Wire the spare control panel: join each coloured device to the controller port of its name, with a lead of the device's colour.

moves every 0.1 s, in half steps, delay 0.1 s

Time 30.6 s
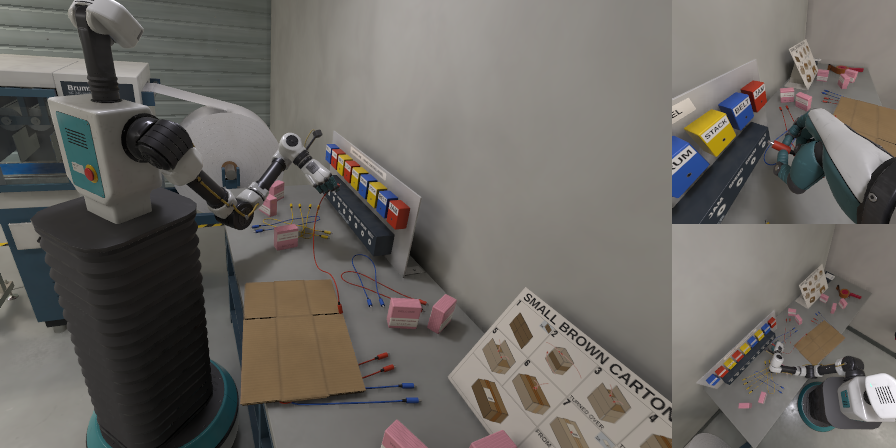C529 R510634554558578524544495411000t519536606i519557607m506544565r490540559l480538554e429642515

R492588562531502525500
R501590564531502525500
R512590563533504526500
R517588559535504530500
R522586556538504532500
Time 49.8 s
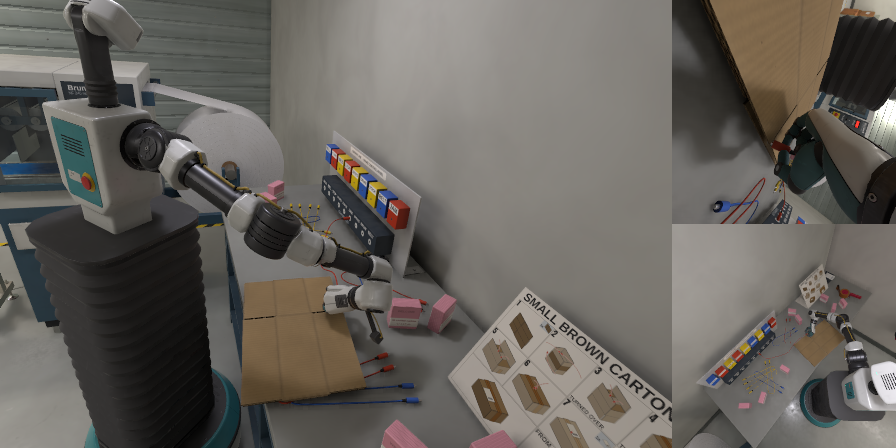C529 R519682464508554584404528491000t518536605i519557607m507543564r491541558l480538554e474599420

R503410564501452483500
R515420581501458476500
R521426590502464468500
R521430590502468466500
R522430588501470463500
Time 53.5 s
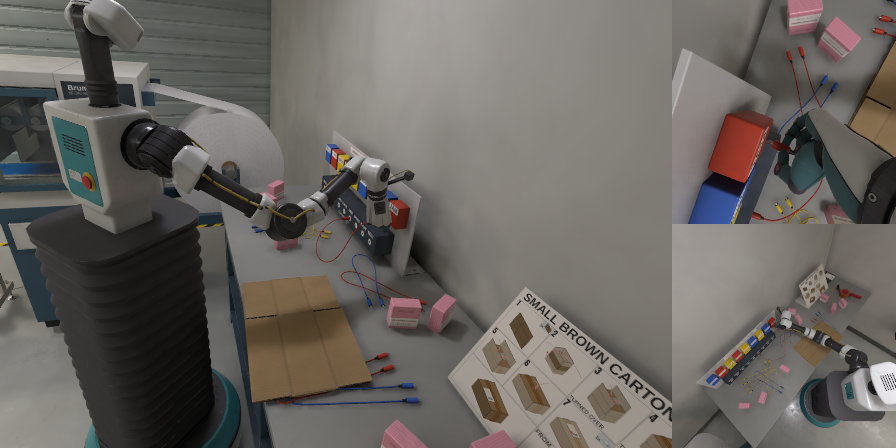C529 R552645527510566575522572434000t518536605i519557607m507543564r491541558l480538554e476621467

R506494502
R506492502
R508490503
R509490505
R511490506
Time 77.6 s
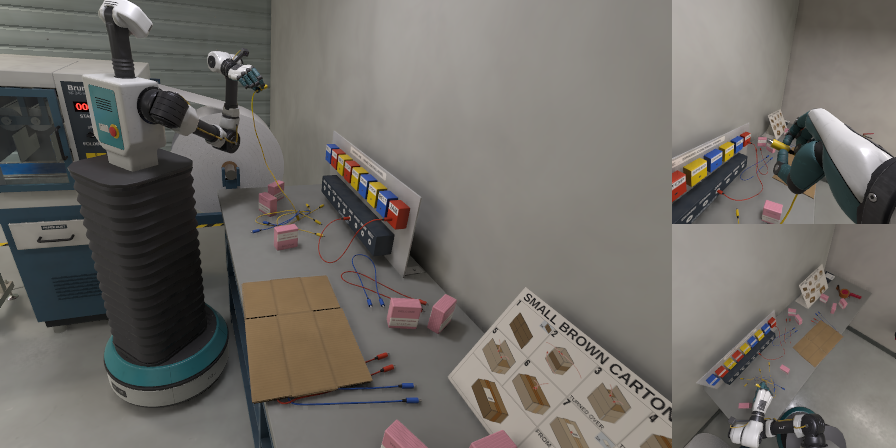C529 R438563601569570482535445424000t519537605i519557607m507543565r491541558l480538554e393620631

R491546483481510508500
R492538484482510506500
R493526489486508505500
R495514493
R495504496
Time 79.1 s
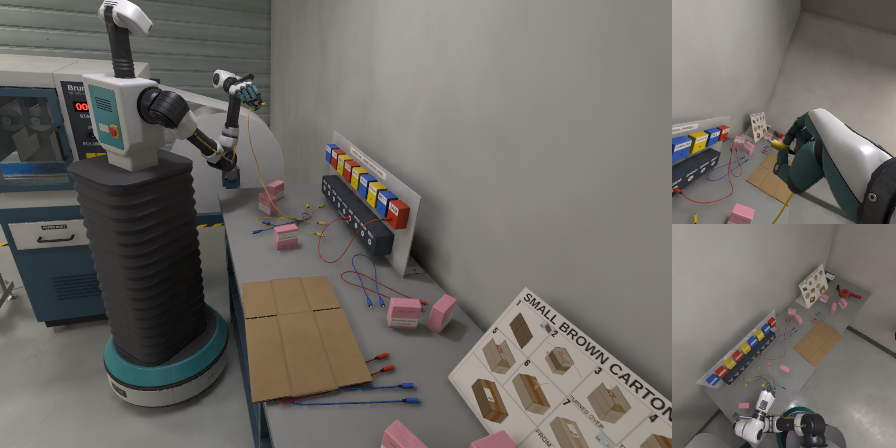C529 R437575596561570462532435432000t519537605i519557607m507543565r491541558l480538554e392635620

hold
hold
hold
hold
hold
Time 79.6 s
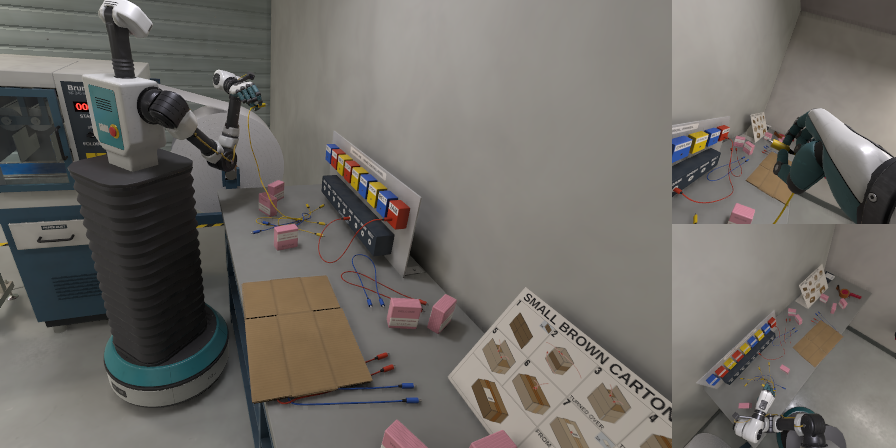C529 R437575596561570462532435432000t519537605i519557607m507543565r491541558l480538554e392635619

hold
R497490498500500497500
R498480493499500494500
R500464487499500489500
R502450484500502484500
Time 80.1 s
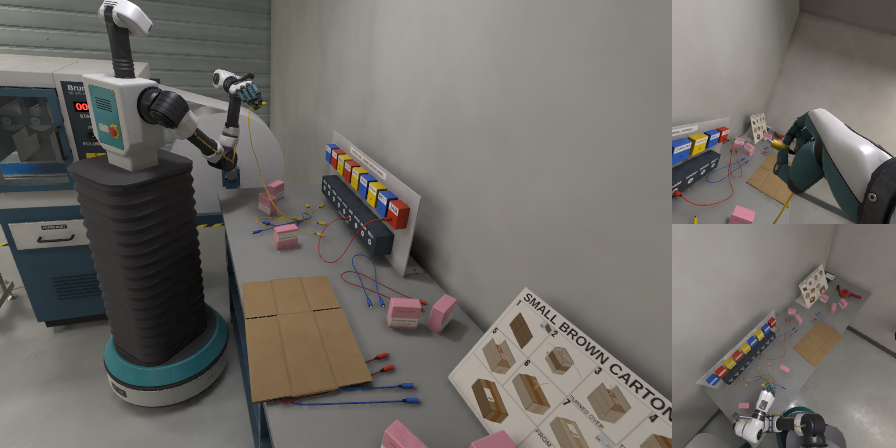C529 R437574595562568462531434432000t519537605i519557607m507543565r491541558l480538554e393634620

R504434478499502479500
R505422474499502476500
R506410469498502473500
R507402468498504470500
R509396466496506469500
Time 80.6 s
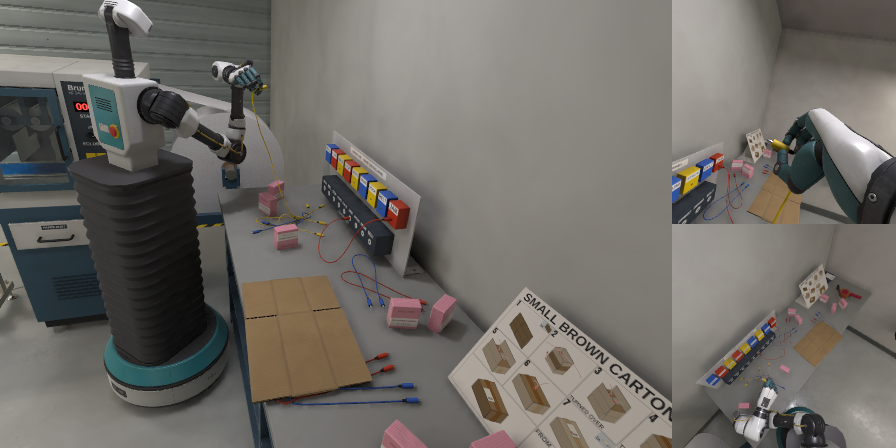C529 R439557590573556461518429432000t519537605i519557607m507543565r491541558l480538554e403625623

R508394463496508469500
R508394463496508469500
R507398465498508470500
R506408469498508473500
R505416474497508478500
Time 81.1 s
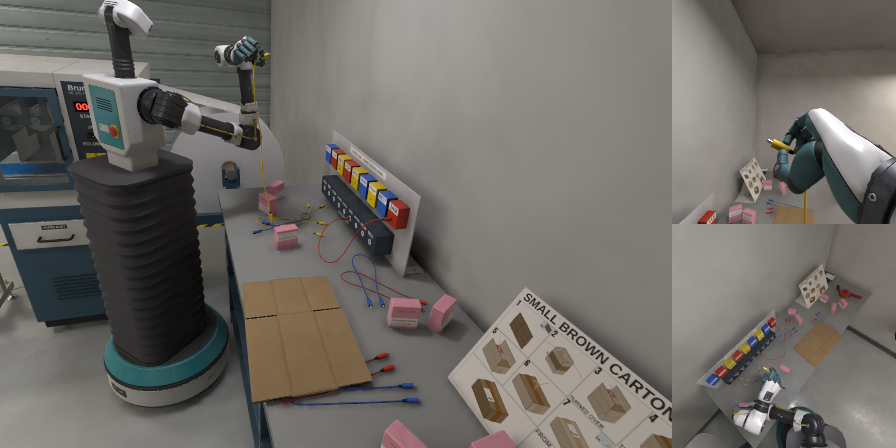C529 R443530581582535455495426433000t519537605i519557607m507543565r491541558l480538554e419609622

R504428478498506483500
R502440481500506484500
R501456486499504489500
R499472492498502493500
R498484496500502497500
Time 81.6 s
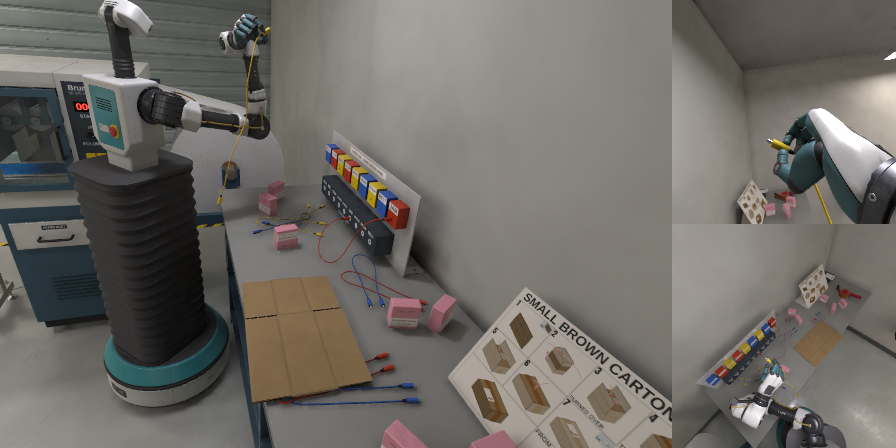C529 R445513575583522449480427435000t519537605i519557607m507543565r491541558l480538554e427597619

hold
hold
hold
hold
hold
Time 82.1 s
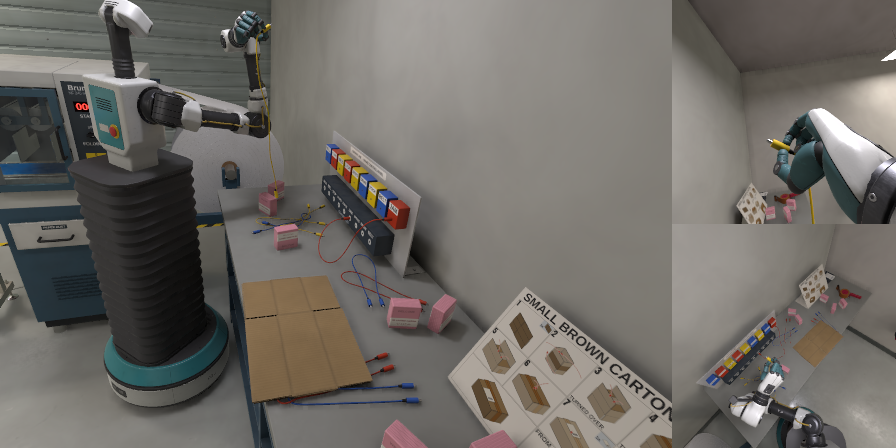C529 R446512574583521449478427435000t519537605i519557607m507543565r491541558l480538554e427596618

hold
hold
hold
hold
hold
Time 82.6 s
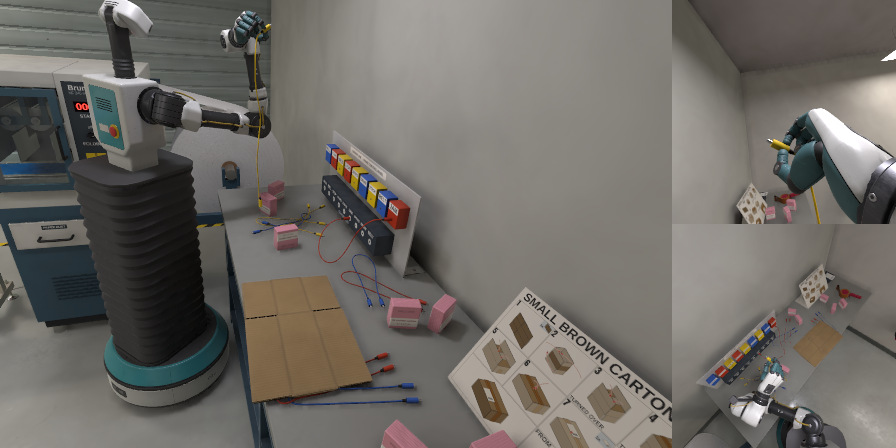C529 R446512574583521449479427435000t519537605i519557607m507543565r491541558l480538554e427596618

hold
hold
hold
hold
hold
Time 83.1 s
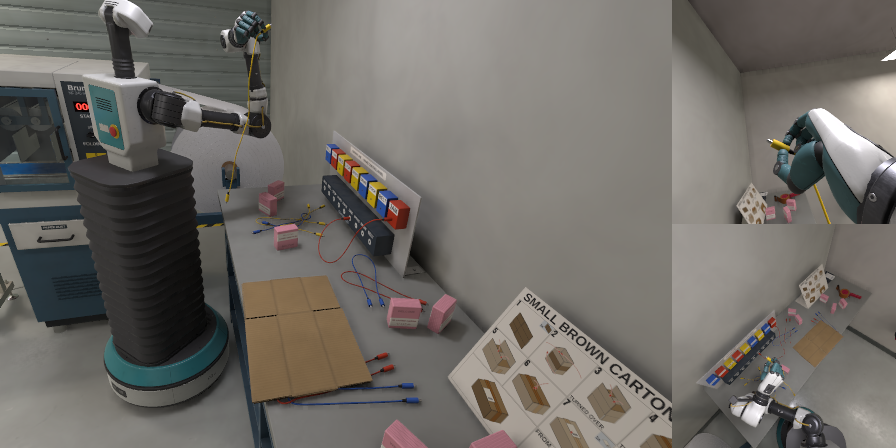C529 R446512574583521449479427435000t519537605i519557607m507543565r491541558l480538554e427596618

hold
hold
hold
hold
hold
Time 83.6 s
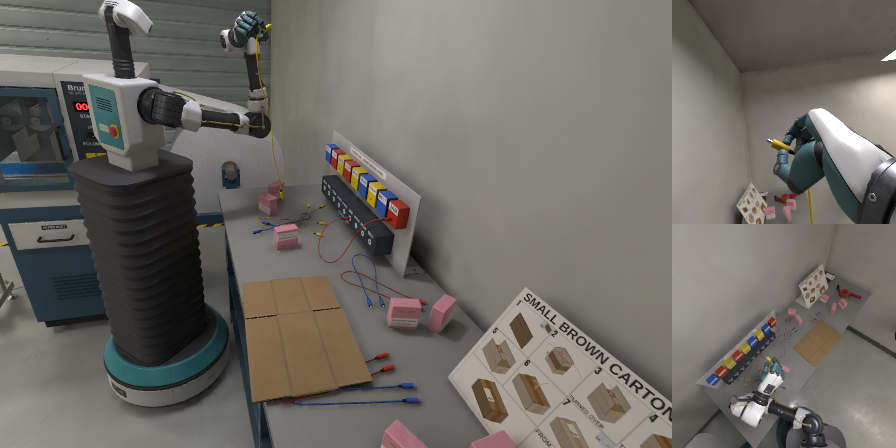C529 R446512574583521449479427435000t519537605i519557607m507543565r491541558l480538554e427596618

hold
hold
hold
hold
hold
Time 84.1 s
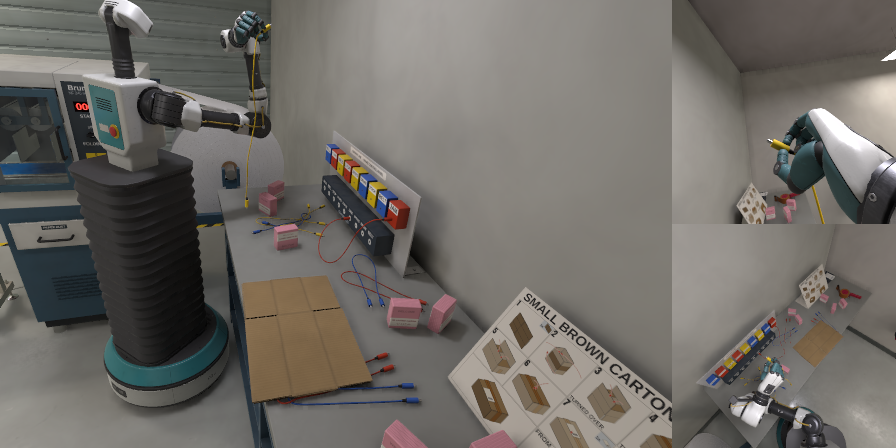C529 R446512574583521449479427435000t519537605i519557607m507543565r491541558l480538554e427596618

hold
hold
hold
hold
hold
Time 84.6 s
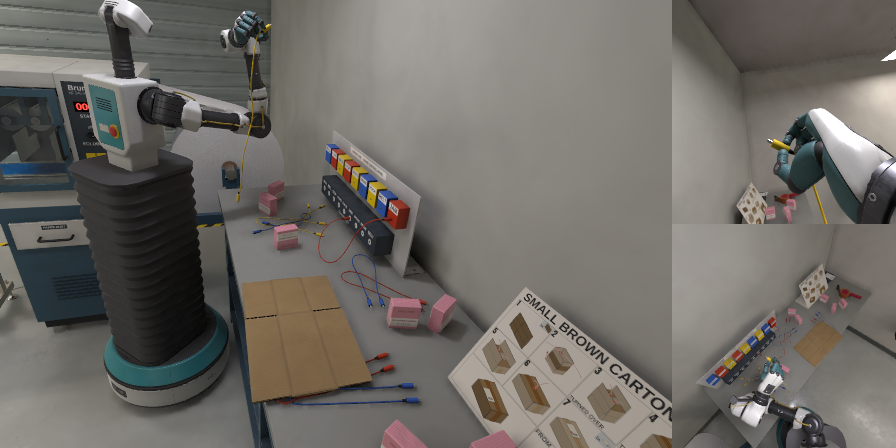C529 R446512574583521449479427435000t519537605i519557607m507543565r491541558l480538554e427596618

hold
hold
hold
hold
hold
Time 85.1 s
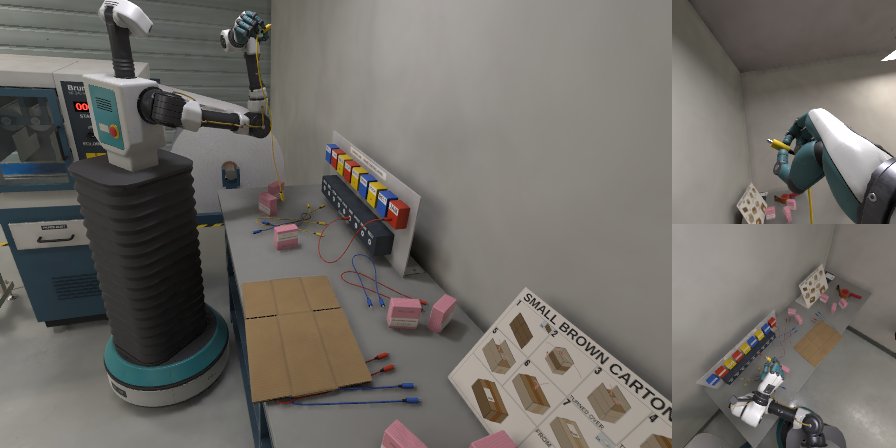C529 R446512574583521449479427435000t519537605i519557607m507543565r491541558l480538554e427596618

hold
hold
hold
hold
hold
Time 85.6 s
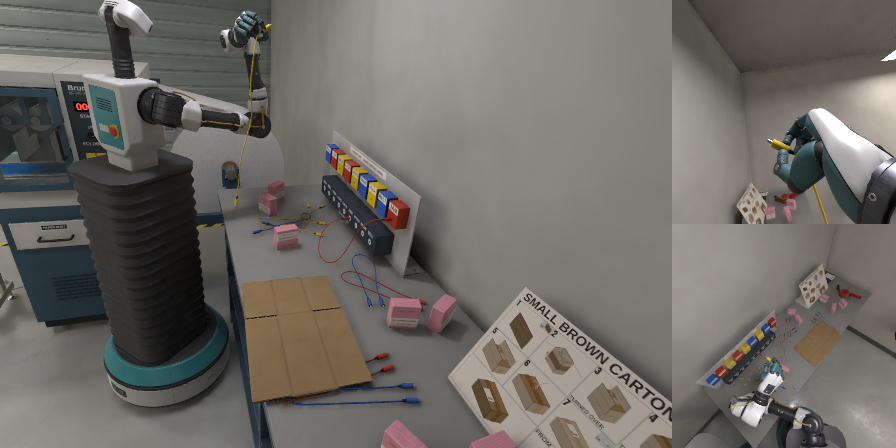C529 R446512574583521449479427435000t519537605i519557607m507543565r491541558l480538554e427596618

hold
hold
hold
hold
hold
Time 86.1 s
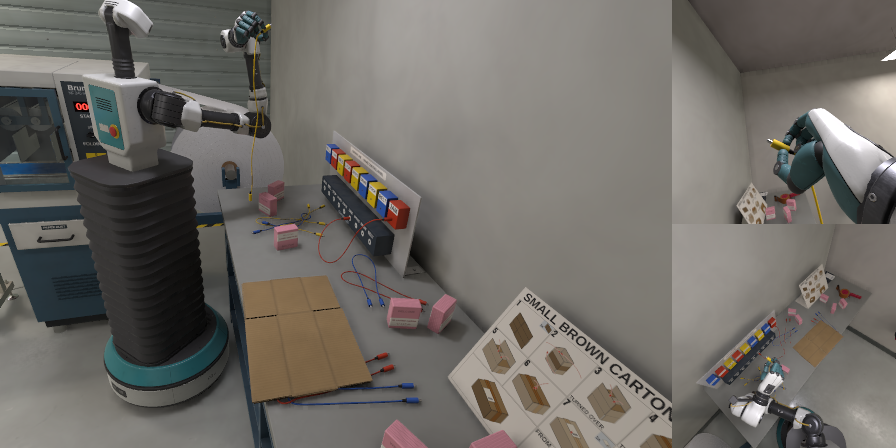C529 R446512574583521449479427435000t519537605i519557607m507543565r491541558l480538554e427596618

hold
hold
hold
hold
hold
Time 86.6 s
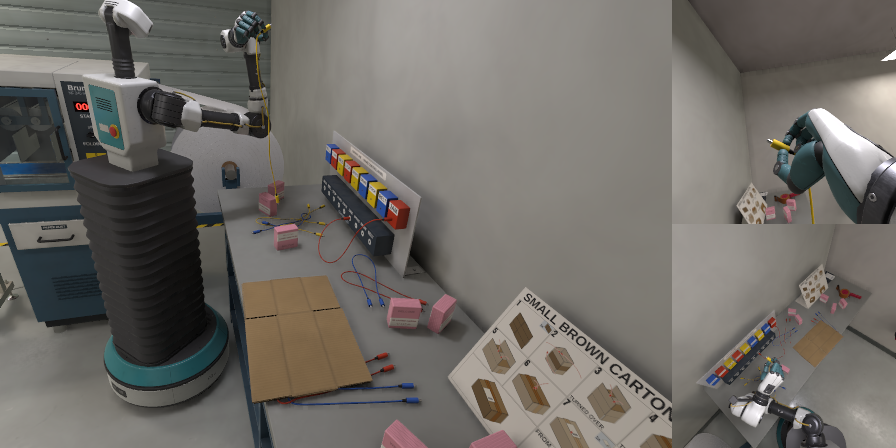C529 R446512574583521449479427435000t519537605i519557607m507543565r491541558l480538554e427596618

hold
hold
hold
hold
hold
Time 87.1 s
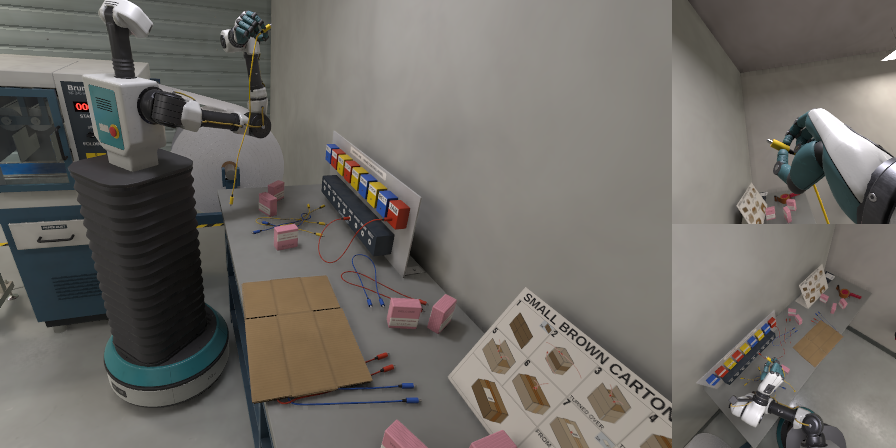C529 R446512574583521449479427435000t519537605i519557607m507543565r491541558l480538554e427596618

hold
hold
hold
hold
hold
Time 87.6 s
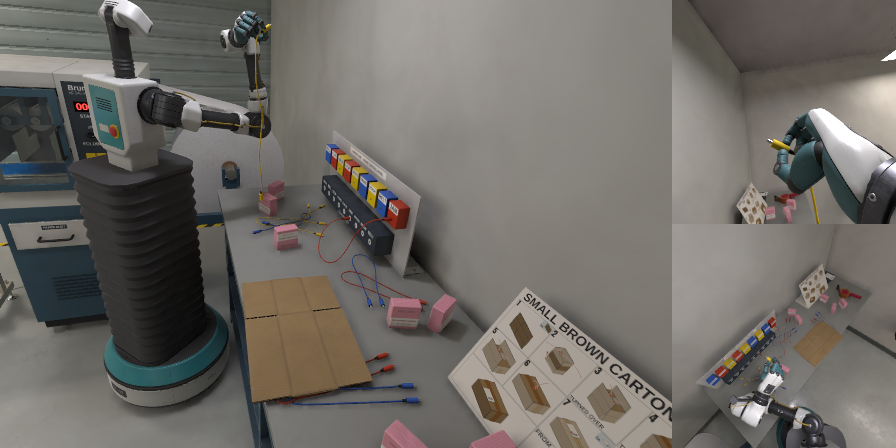C529 R446512574583521449479427435000t519537605i519557607m507543565r491541558l480538554e427596618

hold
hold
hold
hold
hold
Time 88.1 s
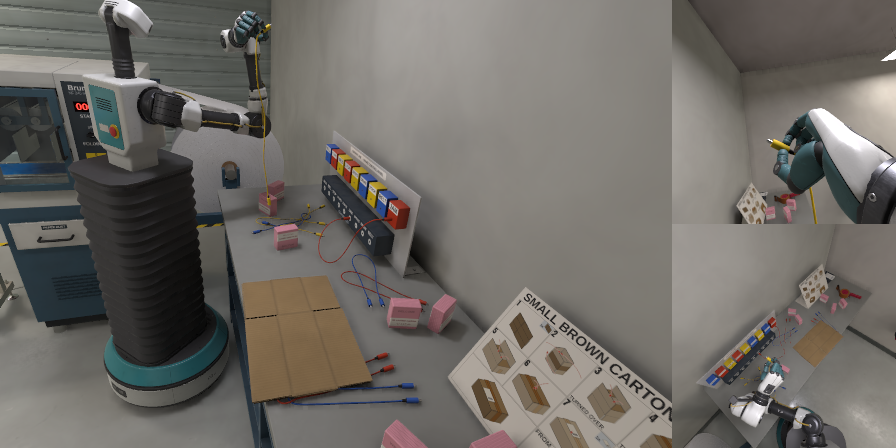C529 R446512574583521449479427435000t519537605i519557607m507543565r491541558l480538554e427596618

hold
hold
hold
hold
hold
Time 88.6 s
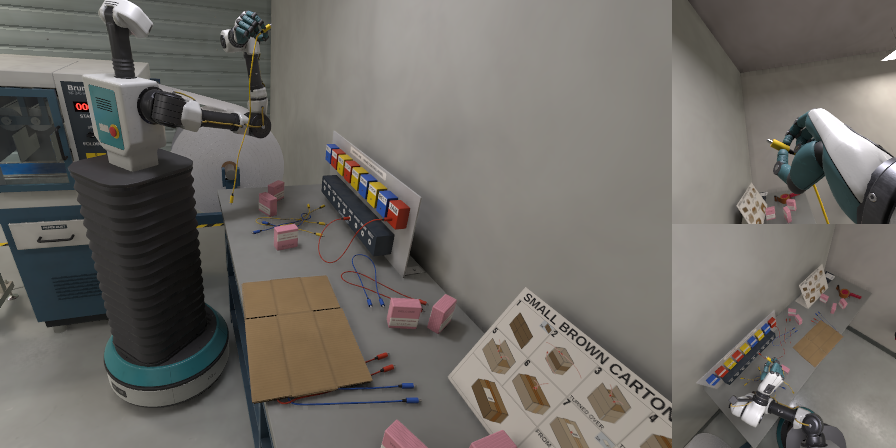C529 R446512574583521449479427435000t519537605i519557607m507543565r491541558l480538554e427596618

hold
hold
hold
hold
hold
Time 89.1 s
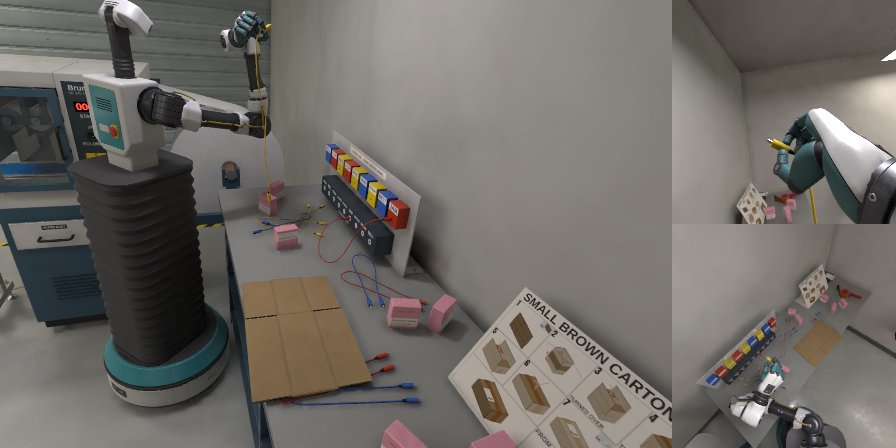C529 R446512574583521449479427435000t519537605i519557607m507543565r491541558l480538554e427596618

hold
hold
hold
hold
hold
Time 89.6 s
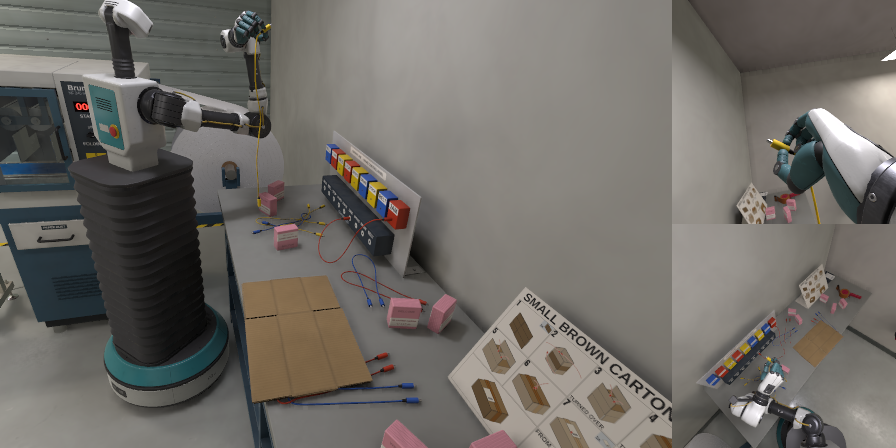C529 R446512574583521449479427435000t519537605i519557607m507543565r491541558l480538554e427596618

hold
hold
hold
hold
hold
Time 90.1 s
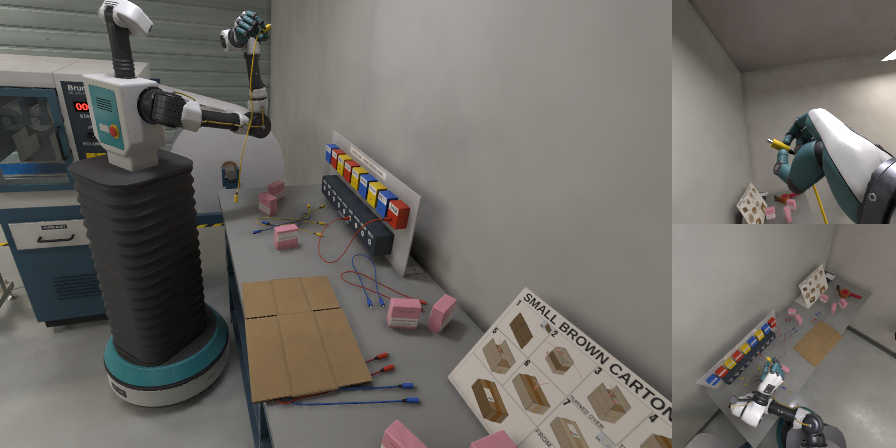C529 R446512574583521449479427435000t519537605i519557607m507543565r491541558l480538554e427596618

R494500521502500501500
R493504545503500502500
R489510573506500505500
R487512589508500506500
R486512599507500508500
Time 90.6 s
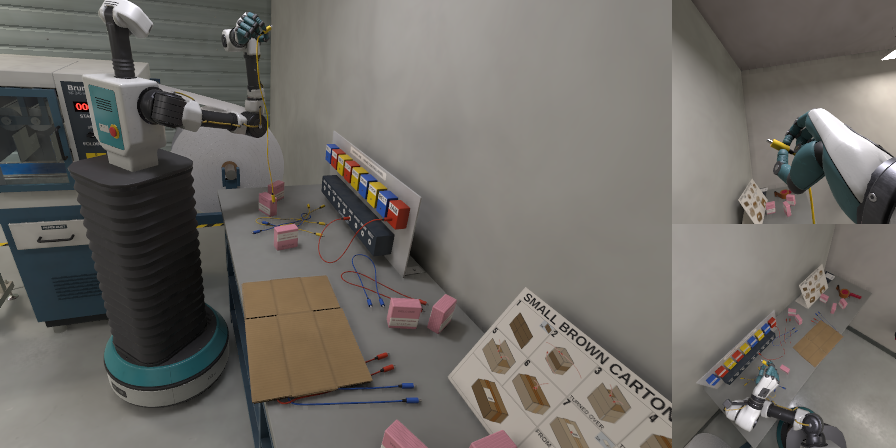C529 R445513582583524449480428433000t519537605i519557607m507543565r491541558l480538554e421597624

R485514597507500508500
R482514595508500509500
R478514592509500507500
R473512583508500506500
R469512572505500507500
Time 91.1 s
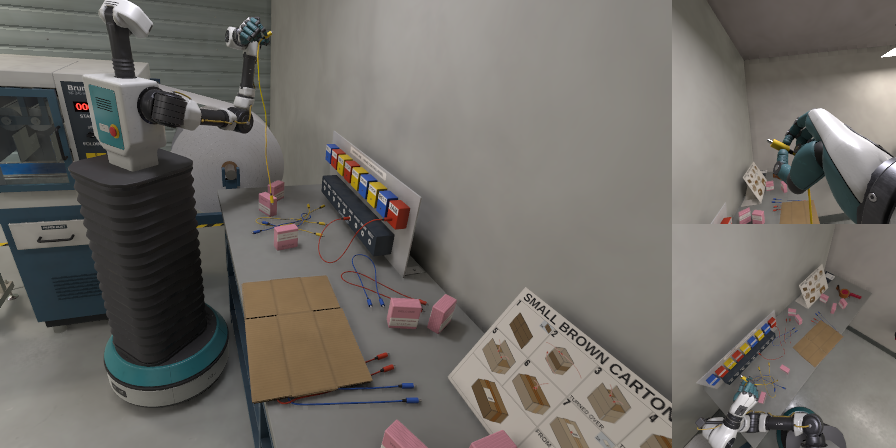C529 R441518608581533451485432429000t519537605i519557607m507543565r491541558l480538554e405597636

R467510558503500505500
R470506545503500502500
R480502522
R489498507502500501500
R497498498
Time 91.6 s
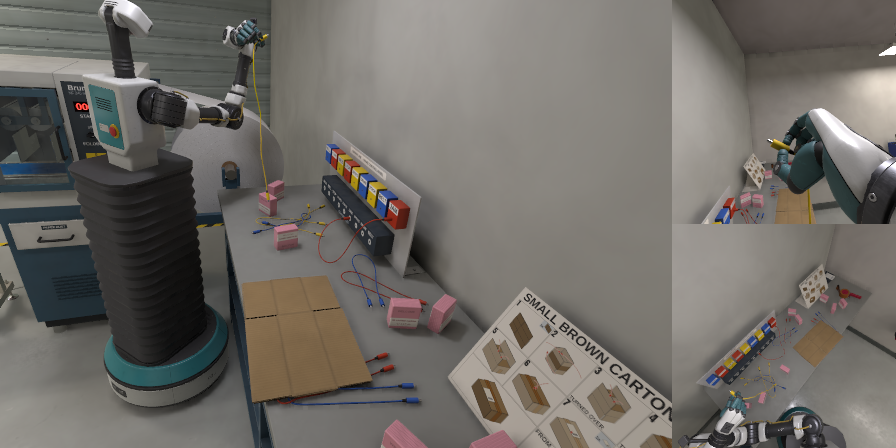C529 R435521622579537452486433427000t519537605i519557607m507543565r491541558l480538554e395596641

hold
hold
hold
hold
B500500505
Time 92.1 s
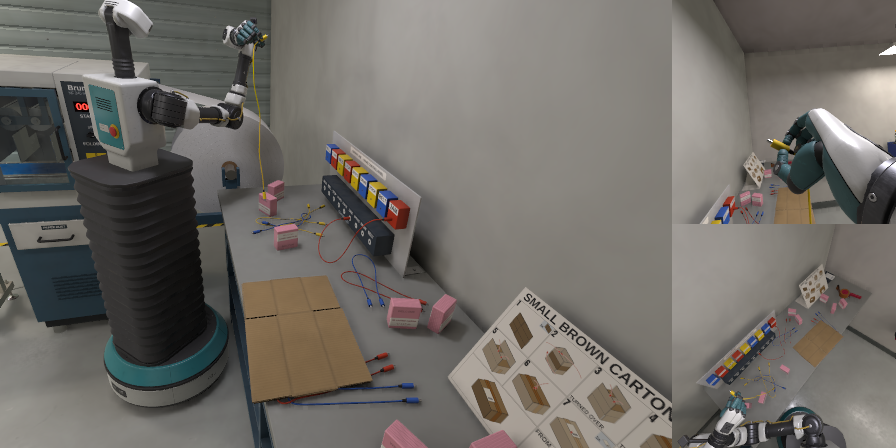C529 R435521622579538452487434426000t519537605i519557607m507543565r491541558l480538554e395596641

B499501520
B499501537
B498501549
B498501550
B499501539
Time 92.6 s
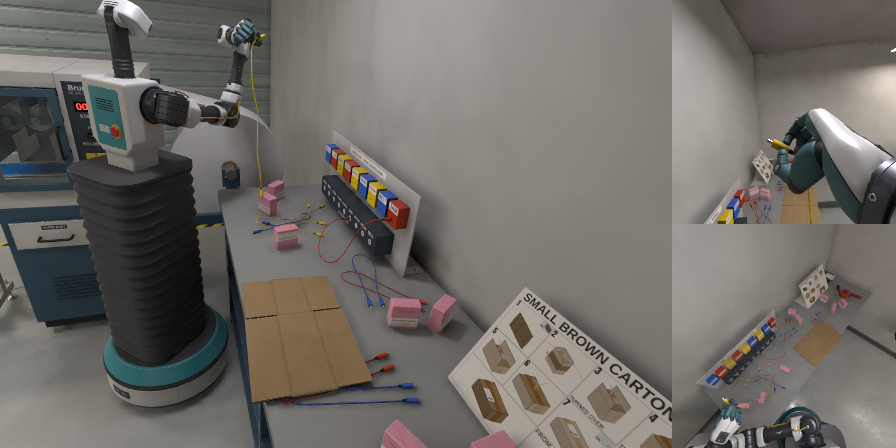C529 R430521632583538459494433426000t519537605i519557607m507543565r491541558l480538554e388596647

B500501520
hold
hold
hold
hold
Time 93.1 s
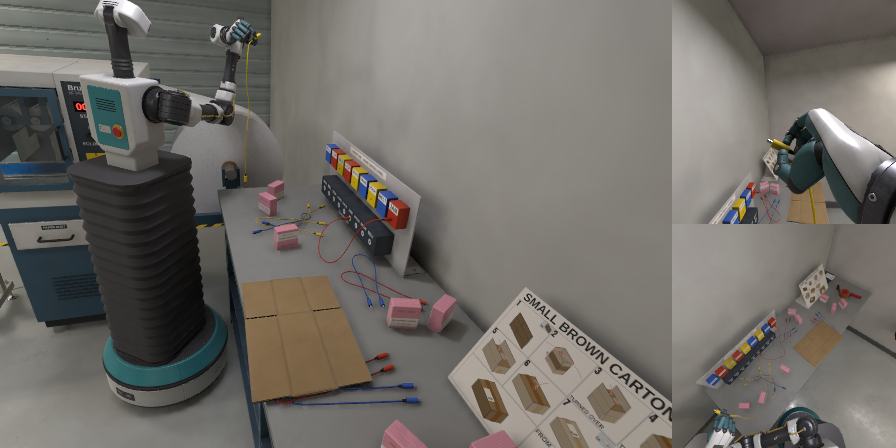C529 R426521639586538465499433425000t519537605i519557607m507543565r491541558l480538554e384596652

hold
hold
hold
R491522511502500501500
R489550524500502503500
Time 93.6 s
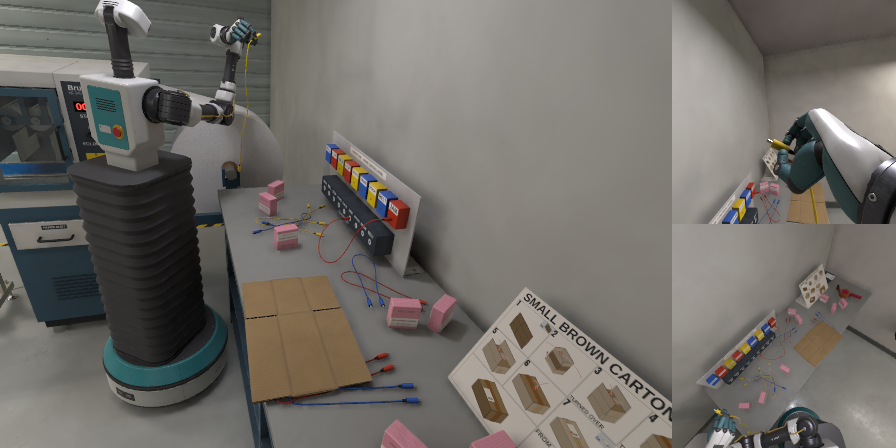C529 R426521639586538465499433425000t519537605i519557607m507543565r491541558l480538554e383596652

R483578535502504504500
R484594533502504504500
R494606518502502504500
R505610497501498506500
R523602467502494504500
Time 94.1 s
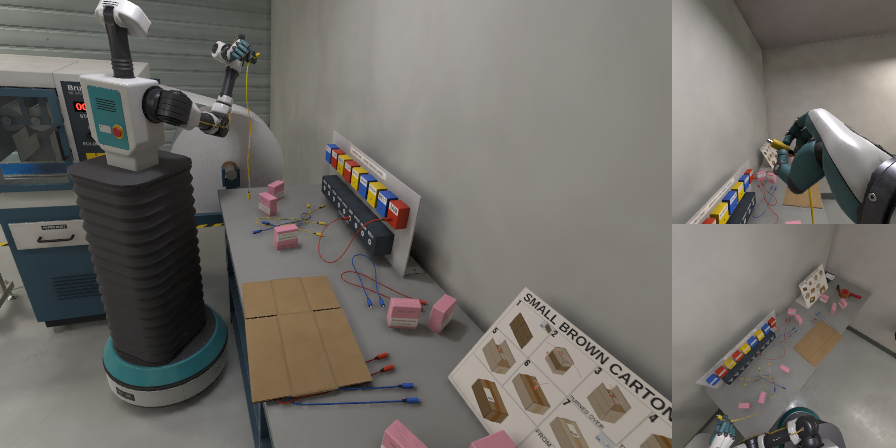C529 R424542646584540464499434425000t519537605i519557607m507543565r491541558l480538554e378610648

R538592446502492504500
R543584432502490501500
R544580428500486500500
R544582428498482499500
R546580432498482499500
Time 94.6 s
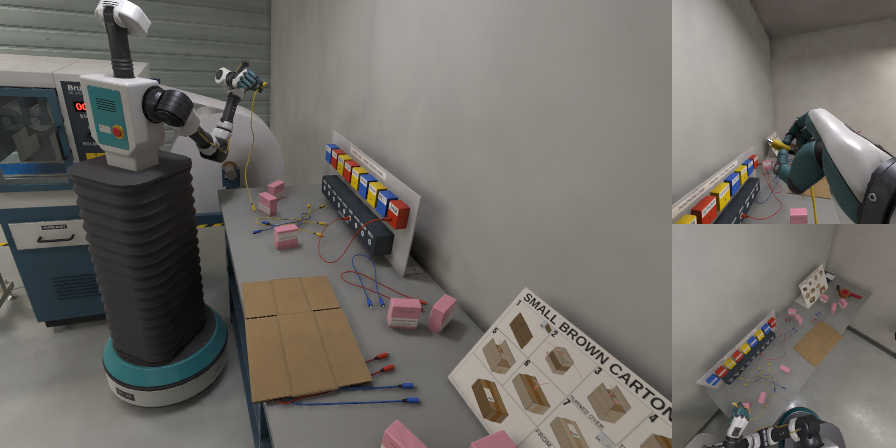C529 R434566633586542472507435424000t519537605i519557607m507543565r491541558l480538554e380633632

R551582438500480500500
R556582445500480500500
R562586457500478500500
R565588469502478501500
R568588485503480505500
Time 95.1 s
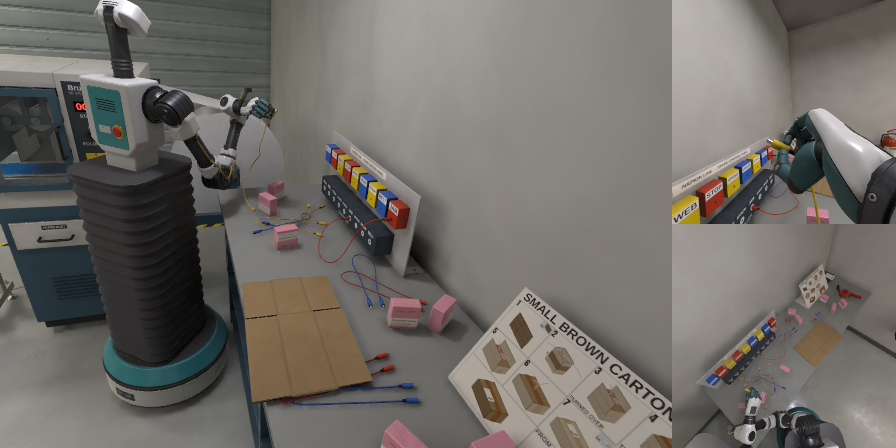C529 R448589619590541488520434427000t519537605i519557607m507543565r491541558l480538554e392651601

R569588496505482507500
R569590509508486509500
R566592519509488512500
R563592529512492517500
R560592534515496520500
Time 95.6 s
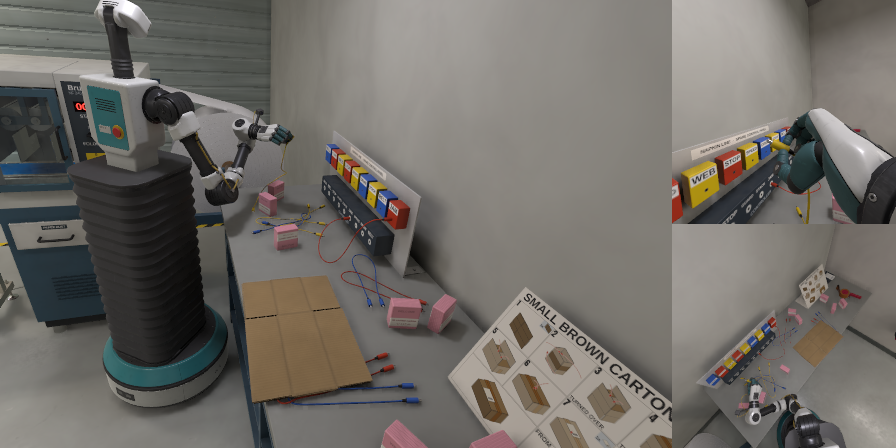C529 R466612619588547504535440428000t519537605i519557607m507543565r491541558l480538554e404652573

R552590541518500522500
R544592547519502525500
R534594554520504526500
R527592559522506527500
R522592563522508530500
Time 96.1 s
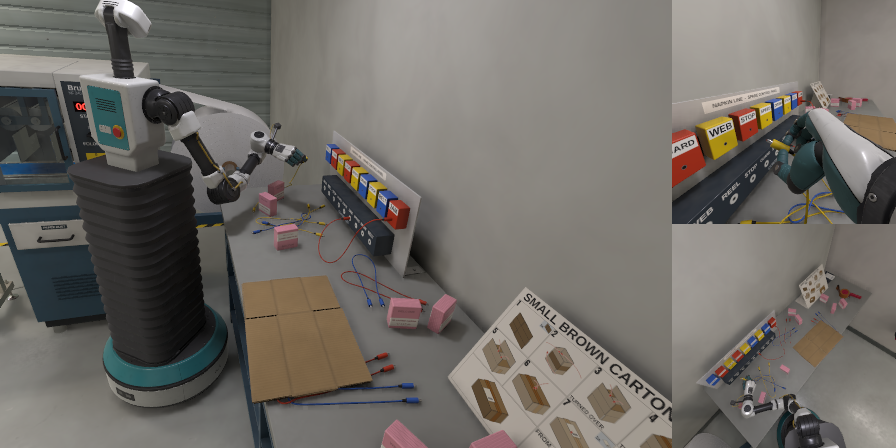C529 R479638630578562512545460420000t519537605i519557607m507543565r491541558l480538554e404652577

R521590564524508531500
R518590565525510533500
R515590565526512535500
R513584564528516539500
R513580561529516541500
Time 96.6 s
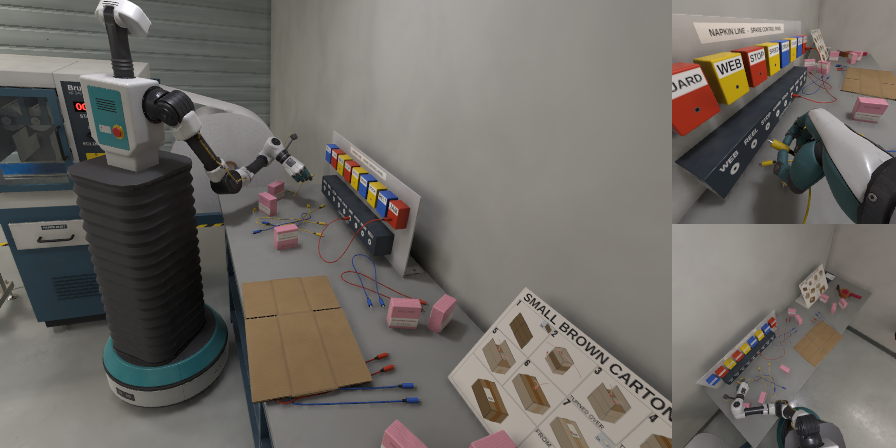C529 R485663647560577521544490411000t519537605i519557607m507543565r491541558l480538554e403649595

R518558545528516539500
R522538527524516534500
R523516513519514528500
R518508504515510520500
R509500502509504512500
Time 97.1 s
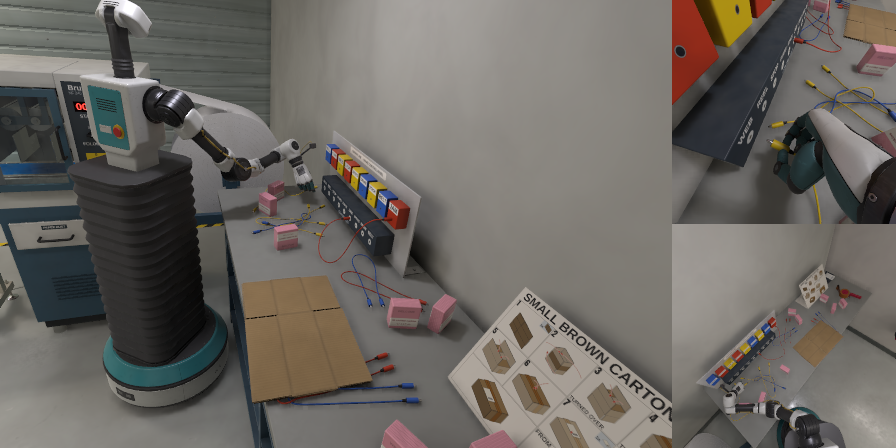C529 R489678658537587532528523407000t519537605i519557607m507543565r491541558l480538554e410640607

hold
hold
hold
hold
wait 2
R503498500501498498500
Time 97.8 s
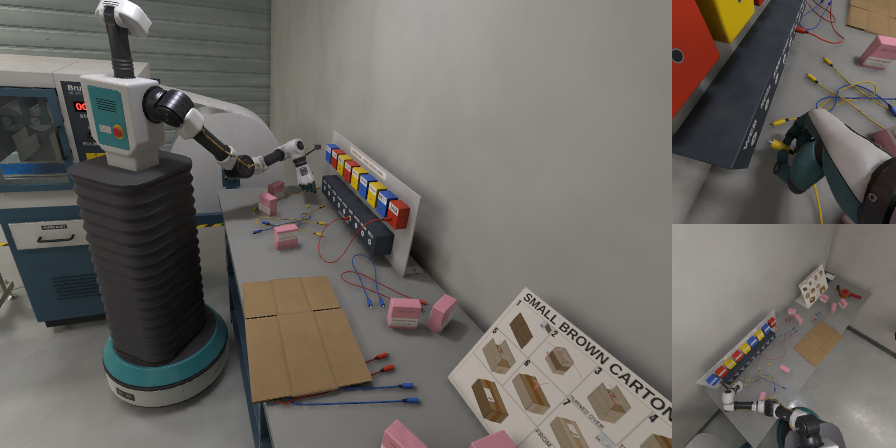C529 R490679659533588535525527407000t519537605i519557607m507543565r491541558l480538554e412638608

R508498503501496498500
R512498504501494498500
R511498506501494498500
R510498503500496500500
R509496505
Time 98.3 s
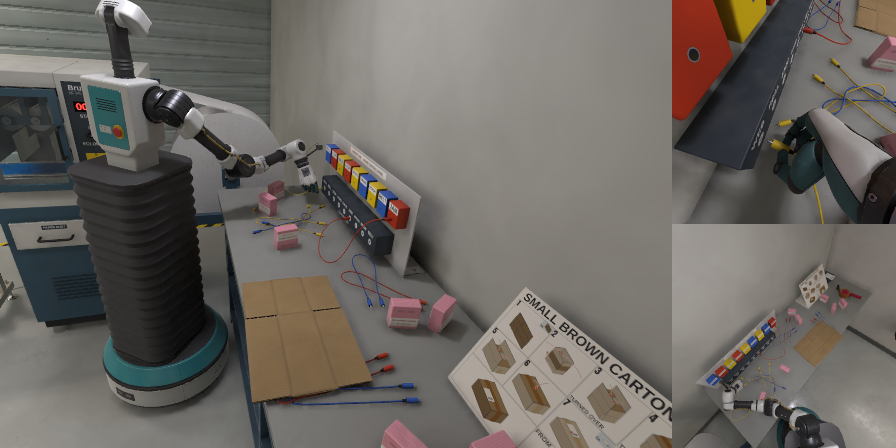C529 R493679660533587537529528408000t519537605i519557607m507543565r491541558l480538554e413637608

R508496503
R506496502
R504494501
R503492500
hold
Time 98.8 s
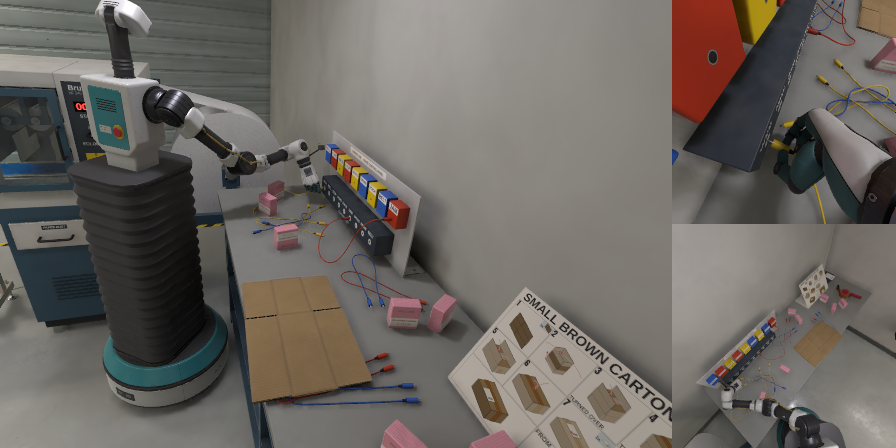C529 R495679661532587537529528409000t519537605i519557607m507543565r491541558l480538554e414635610

hold
R501492498
R501490498
R503488500
R503488500
R504486498
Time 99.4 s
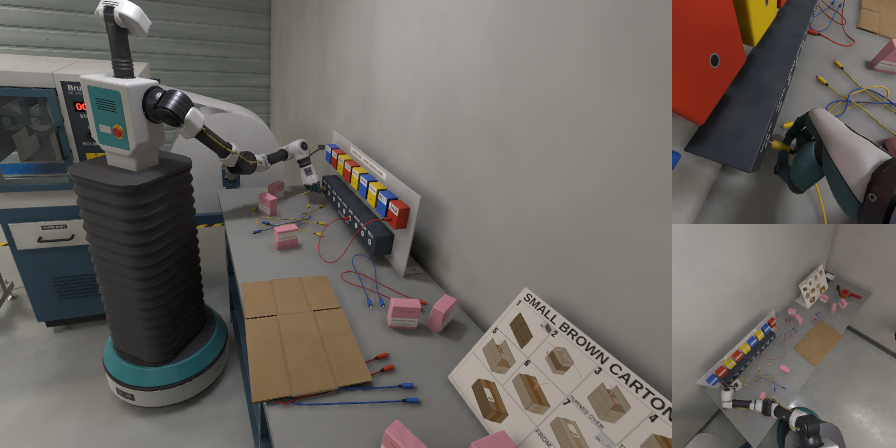C529 R495679661532587537529528408000t518537605i519557607m507543565r491541558l480538554e414635610

R506486499
hold
R508488503
R509486505
R511484506
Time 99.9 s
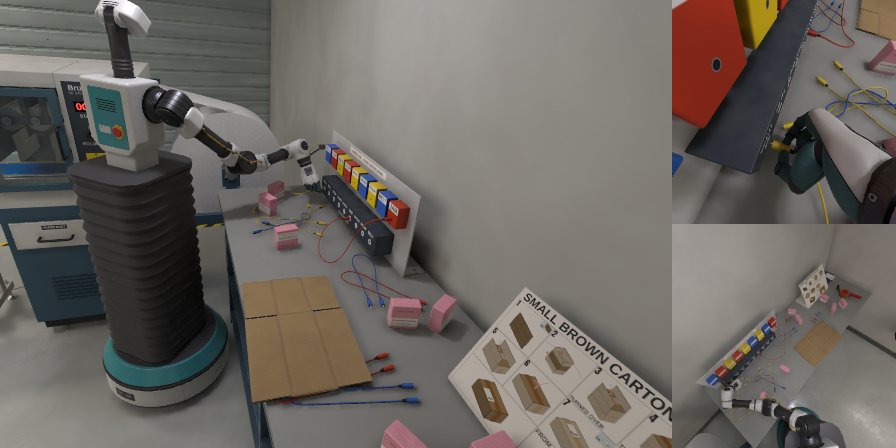C529 R495679660532588536529528408000t517537605i518557607m507543565r491541558l480538554e415634611

R514484508
R518486509
R521488509
R517490508
hold
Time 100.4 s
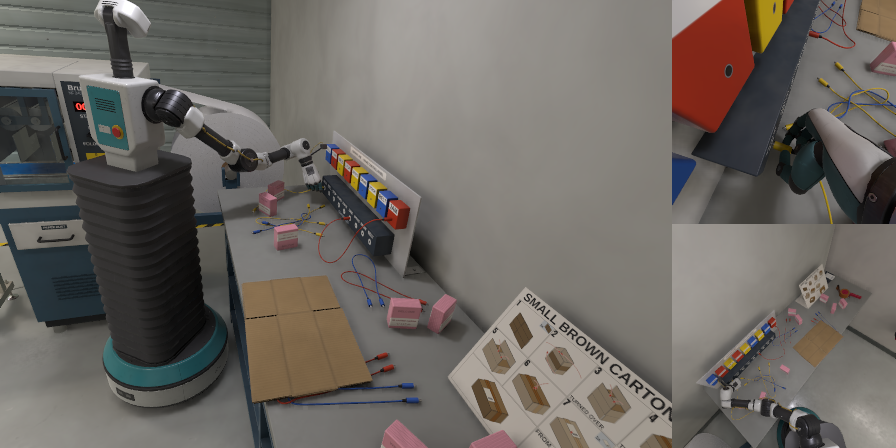C529 R497678661532588536529528408000t515537605i518558608m507543565r491541558l480538554e415632612

R509488507
hold
R508488506
hold
hold
R503490502
